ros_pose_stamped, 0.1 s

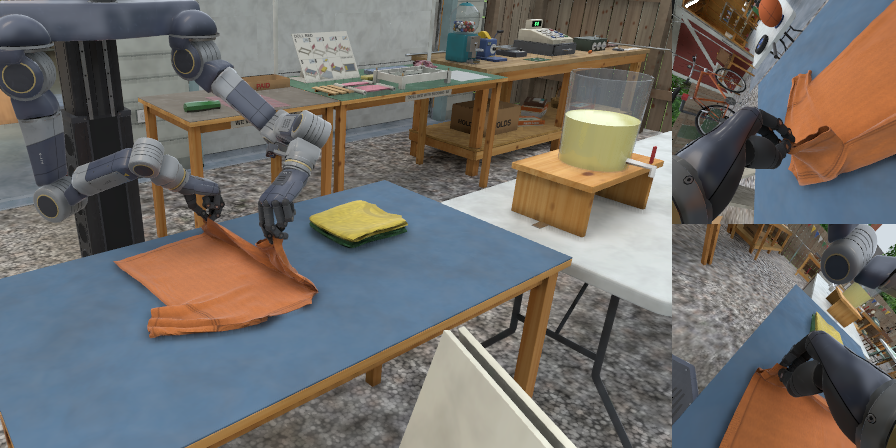R 310 78 61, 0 16 -99, 0 99 16, 0, tips 14 48 120, 17 58 125, 1 53 122, -10 43 56, -22 42 51. L 612 73 121, 23 -4 -97, -12 99 -7, 0, tips 19 -54 119, 28 -59 126, 5 -42 118, -10 -43 56, -22 -41 51. Base. Camera 1480 -600 639, -66 63 -41, 68 73 3
right_pose: {position: {x: 0.3096, y: 0.0785, z: 0.0608}, orientation: {x: 0.000, y: 0.997, z: 0.082, w: 0.000}}
right_gripper: {position: 0.0000}
right_thumb: {thumb_x: 0.0136, thumb_y: 0.0480, thumb_z: 0.1199}
right_index: {index_x: 0.0169, index_y: 0.0583, index_z: 0.1248}
right_middle: {middle_x: 0.0013, middle_y: 0.0526, middle_z: 0.1218}
right_ring: {ring_x: -0.0102, ring_y: 0.0433, ring_z: 0.0560}
right_little: {little_x: -0.0219, little_y: 0.0416, little_z: 0.0511}
left_pose: {position: {x: 0.6123, y: 0.0730, z: 0.1207}, orientation: {x: -0.063, y: 0.991, z: -0.027, w: 0.115}}
left_gripper: {position: 0.0000}
left_thumb: {thumb_x: 0.0193, thumb_y: -0.0536, thumb_z: 0.1190}
left_index: {index_x: 0.0277, index_y: -0.0591, index_z: 0.1259}
left_middle: {middle_x: 0.0051, middle_y: -0.0424, middle_z: 0.1177}
left_ring: {ring_x: -0.0098, ring_y: -0.0429, ring_z: 0.0559}
left_little: {little_x: -0.0218, little_y: -0.0415, little_z: 0.0510}
base: {forward: 0.0000, left: 0.0000, turn_left: 0.000}

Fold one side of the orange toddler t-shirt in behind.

right_pose: {position: {x: 0.3107, y: 0.0645, z: 0.0584}, orientation: {x: 0.000, y: 0.995, z: 0.097, w: 0.002}}
right_thumb: {thumb_x: 0.0206, thumb_y: 0.0757, thumb_z: 0.1028}
right_index: {index_x: 0.0198, index_y: 0.0378, index_z: 0.1160}
right_middle: {middle_x: 0.0047, middle_y: 0.0411, middle_z: 0.1154}
right_ring: {ring_x: -0.0102, ring_y: 0.0437, ring_z: 0.0553}
right_little: {little_x: -0.0213, little_y: 0.0407, little_z: 0.0517}
left_pose: {position: {x: 0.6129, y: 0.0385, z: 0.1130}, orientation: {x: -0.047, y: 0.990, z: -0.008, w: 0.129}}
left_gripper: {position: 0.0001}
left_thumb: {thumb_x: 0.0212, thumb_y: -0.0780, thumb_z: 0.1019}
left_index: {index_x: 0.0192, index_y: -0.0359, index_z: 0.1152}
left_middle: {middle_x: 0.0053, middle_y: -0.0388, middle_z: 0.1148}
left_ring: {ring_x: -0.0099, ring_y: -0.0431, ring_z: 0.0556}
left_little: {little_x: -0.0213, little_y: -0.0410, little_z: 0.0516}
base: {forward: 0.0001, left: 0.0000, turn_left: 0.000}
